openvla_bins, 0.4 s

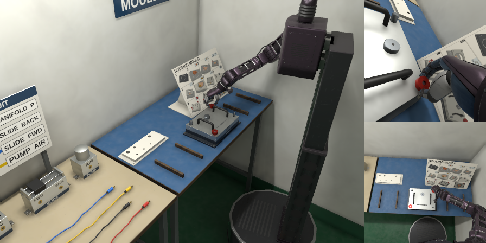R 169 -93 1883, 0 82 57, -100 -2 3, 21, tips 5 23 103, 21 55 105, 7 57 105, -9 36 47, -18 35 43. Base. Camera 1070, 0 -82 -57

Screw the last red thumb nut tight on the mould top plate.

128 128 128 128 128 128 11 128 128 128 128 127 127 128 128 129 128 128 128 128 128 128 128 128 128
